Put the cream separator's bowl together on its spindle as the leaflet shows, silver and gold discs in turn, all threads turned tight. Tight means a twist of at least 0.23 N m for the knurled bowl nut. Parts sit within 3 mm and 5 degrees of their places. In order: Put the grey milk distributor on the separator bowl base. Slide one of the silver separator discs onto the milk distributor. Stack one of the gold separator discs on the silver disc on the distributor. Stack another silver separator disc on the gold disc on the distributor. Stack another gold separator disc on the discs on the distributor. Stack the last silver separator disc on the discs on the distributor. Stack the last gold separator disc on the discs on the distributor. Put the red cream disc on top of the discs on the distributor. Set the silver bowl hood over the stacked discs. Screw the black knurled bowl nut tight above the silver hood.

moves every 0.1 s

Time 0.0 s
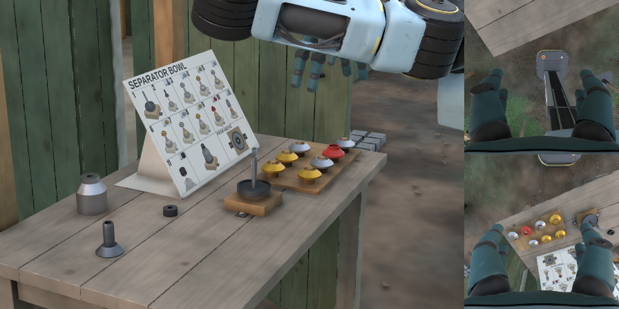C519 R571583655500600500425500434112t519434631i519566631m481566631r481434631e646538645 L543572559501600500575499566112t519566631i519434631m481434631r481566631e500531498

R501499499 L501500499
B502501500
B509502499
B518504498
B527506497
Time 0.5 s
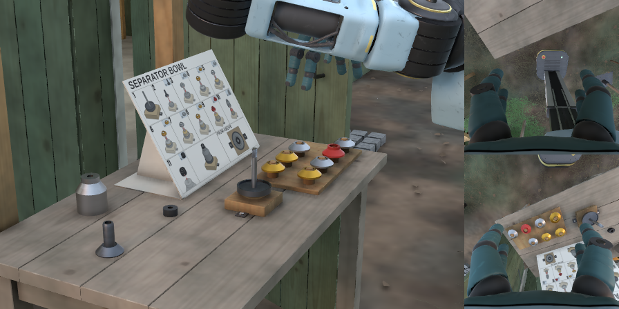C519 R568583658500600500425500434112t519434631i519566631m481566631r481434631e643538647 L540572562500600500575499566112t519566631i519434631m481434631r481566631e496531501

R497502502 B534508496
B540509496
B545511496
B549511495
B551512494
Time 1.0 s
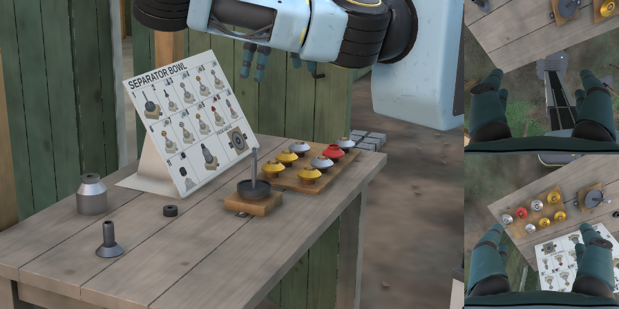C519 R549583674500600500423500436112t519434631i519566631m481566631r481434631e626538660 L519572579501600500576499564112t519566631i519434631m481434631r481566631e477531516

B551512494
B550512495
B548511495
B544510496
B538508496
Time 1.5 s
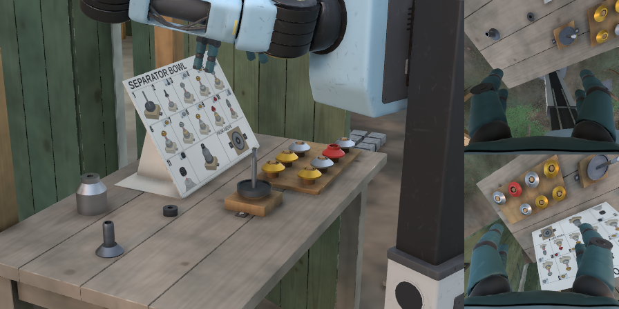C519 R530583691500600500422500437112t519434631i519566631m481566631r481434631e607538676 L498573597501600500578499563112t519566631i519434631m481434631r481566631e455531535

B531507497
B523505497
B515504498
hold
hold
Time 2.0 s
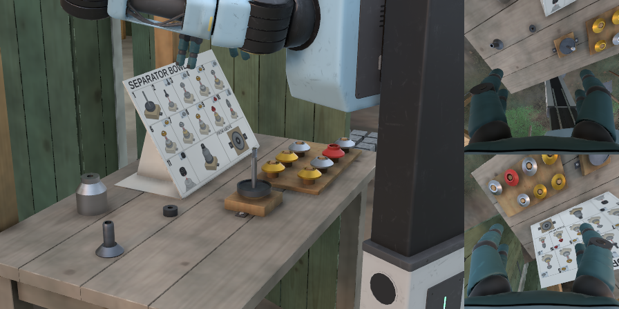C519 R524583697500600500422500438112t519434631i519566631m481566631r481434631e599537683 L491573603501600500578499562112t519566631i519434631m481434631r481566631e445531544

hold
hold
hold
hold
hold
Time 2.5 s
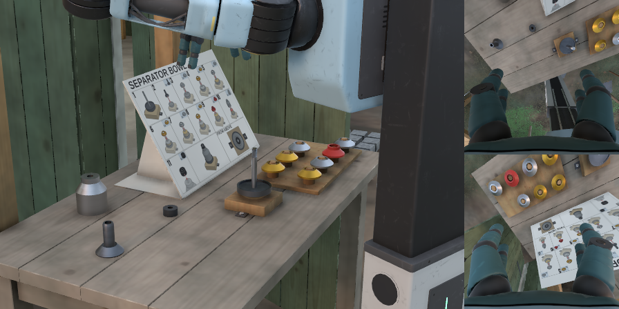C519 R524583697500600500422500438112t519434631i519566631m481566631r481434631e599538683 L492573603501600500578499563112t519566631i519434631m481434631r481566631e446531544

hold
hold
R511511501500506500500t500511500i500490500m500490500r500510500 L493512493500489500500t500489500i500511500m500511500r500489500
R520523505500513500500t500512500i500488500m500488500r500512500 L482526489500477500500t500488500i500512500m500512500r500488500
R528534508500519500500t500511500i500489500m500489500r500511500 L472540484500466500500t500489500i500511500m500511500r500489500
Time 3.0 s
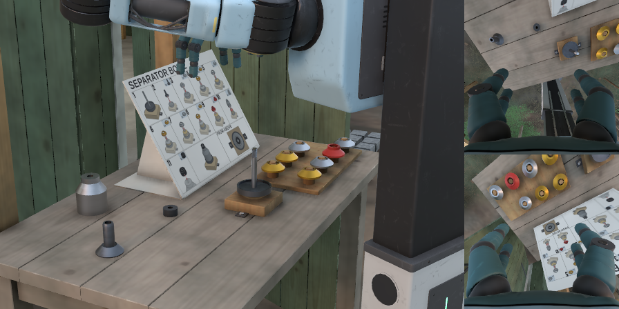C519 R528588698500600500416500445096t519445631i519557632m481557632r481443632e602539683 L488578601501600500567499574096t519556631i519443632m481443632r481557631e445533540

R532538508500521500500t500509499i500490499m500490499r500510499 L468547480500459500500t500489500i500511500m500511500r500489500
R535540508500522500500t500506500i500490501m500490501r500510501 L465551478500455500500t500489500i500511500m500511500r500489500
R536540508500523500500t500503500i500497500m500497500r500503500 L464552476500454501500t500489500i500511500m500511500r500489500
R536540509500523500500t500508500i500489500m500489500r500511500 L464553476499453501500t500489500i500511500m500511500r500489500
R536541509500523500500t500517499i500476498m500476498r500524498 L463554477499453501500t500496500i500509500m500509500r500490500
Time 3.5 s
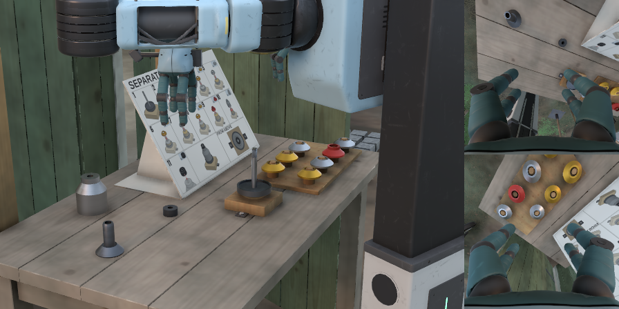C519 R542605702500600500403500476073t519455631i519544632m481544632r481456632e616546683 L473600592502600500506500600065t519540631i519458632m481458632r481542632e447543521

R535541509500523500500t500504500i500495500m500495500r500505500e524511495 L463554477499453501500t500496500i500504500m500504500r500496500
R535541509500523500500t500493500i500508499m500508499r500492499e524507494 L462554477500453501500t500500499i500500499m500500499r500500499
R535540509500523500500e521507494 L463554477500453501500t500493499i500508499m500508499r500492499
R536540509500523500500e521509493 L462553476500453501500t500498500i500502500m500502500r500498500
R536540509500523500500i500504500m500504500 L462552476499453501500t500493499i500510499m500510499r500490499
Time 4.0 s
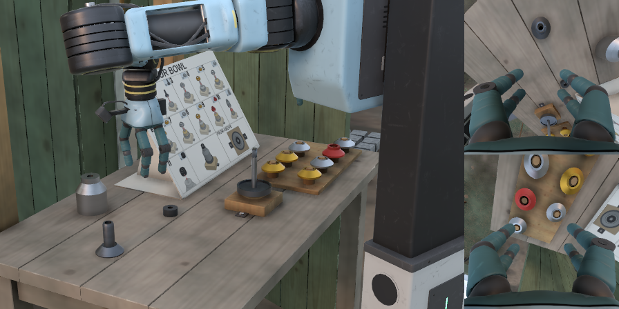C519 R557623706500600500401500511078t519452631i519547631m481547631r481453631e626550680 L456624583502600500440501580054t519535631i519465631m481465631r481535631e452548509

R536541509500522500500r500498500 L462549477499455501500t500502500i500499500m500499500r500501500
R536540510500522500500 L465543479500463501500r500502500
R536538510501522499500 L470534482500473502500
R535534509501519499500 L481521488500484502500
R531528507501514500500 L491509494500493501500
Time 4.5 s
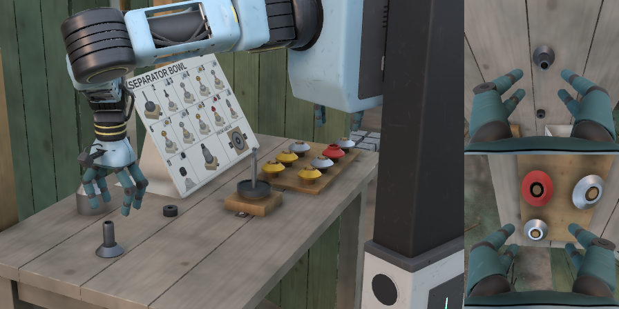C519 R572640711500600500409501541080t519452631i519548631m481548631r481452631e633554677 L443639575501600500411501546056t519537631i519464631m481464631r481536631e453549508

R521518505500508500500
R511508502500504500500 L500500499
hold
R501500500
hold
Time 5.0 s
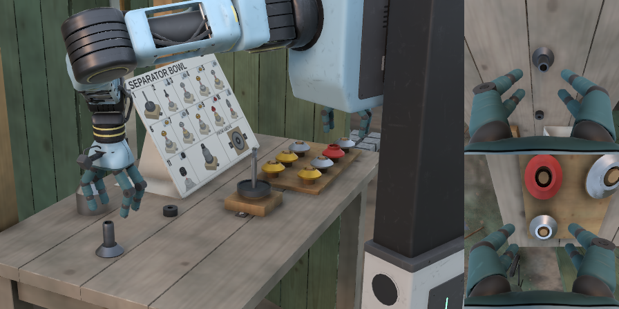C519 R576643712500600500411501546080t519452631i519548631m481548631r481452631e635555676 L443640575501600500411501546056t519537631i519464631m481464631r481536631e453549508

hold
hold
hold
hold
R501499498 L501499499
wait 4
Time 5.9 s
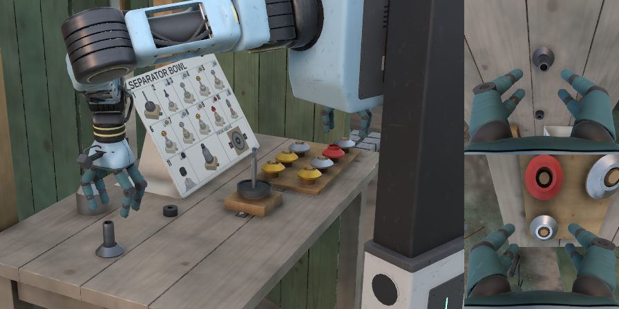C519 R576643712500600500411501546080t519452631i519548631m481548631r481452631e635555676 L443639575501600500411501546056t519537631i519464631m481464631r481536631e453549508

L500511500t500488500i500512500m500512500r500488500
L499522501
R500499500 L499528501t500488500i500512500m500512500r500488500
L500525500t500488500i500512500m500512500r500488500
L500516500t500498500i500504499m500504499r500496499
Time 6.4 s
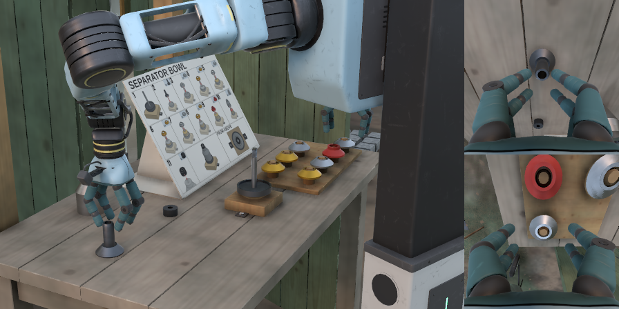C519 R576643712501600500411501546080t519452631i519548631m481548631r481452631e635555676 L443648575501600500411501546025t519520631i519479631m481479631r481521631e452551511

Lt500489496i500518494m500518494r500482494
Lt500495500i500505500m500505500r500495500
L501500499t500497501i500499501
Lt500495499i500509498m500505499r500495499
Lt500486493i500525488m500520490r500480490
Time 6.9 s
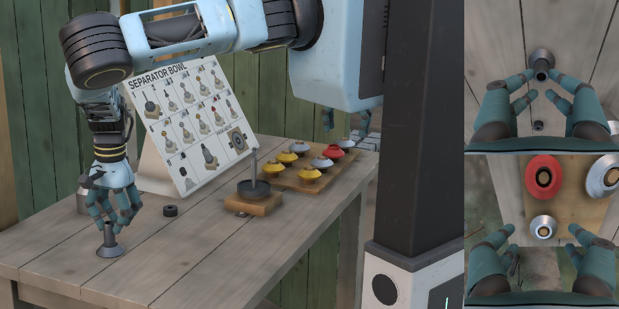C519 R576643712500600500411501546080t519452631i519548631m481548631r481452631e635555676 L443649575501600500411501546017t519516631i519483631m481489629r481511629e451552512

Lt500482491i500531483m500526485r500474485
Lt500485493i500526487m500516491r500484491
Lt500484494m500514493r500486493
Li500525488
L501493499t500485494i500524489m500512494r500488494
L500481499t500486495i500523490
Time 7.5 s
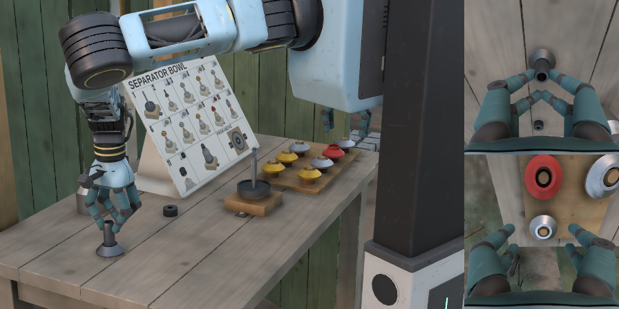C519 R576643712501600500411501546080t519452631i519548631m481548631r481452631e635555676 L443648575501600500411501546015t519516630i519485630m481495627r481506627e451552512

L501466501t500487495i500522490m500510495r500490495
L504452503i500521491
L513448508t500488496i500520491m500509496r500491496
L525451517i500519492m500508496r500492496
L536460527t500489496
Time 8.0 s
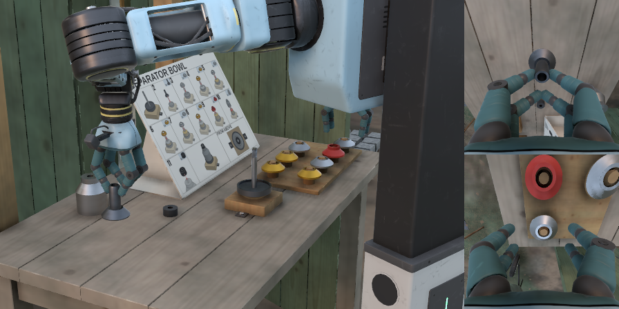C519 R576643712501600500411501546080t519452631i519548631m481548631r481452631e635555676 L448629579501600500411500546016t519516630i519485630m481494627r481506627e454548507

L544470534i500518493m500507497r500493497e485499527
L549478538e482498537
L551482538500500500500t500490496i500517493m500506497r500494497
L552483538t500490497
L552483538i500516493m500505498r500495498
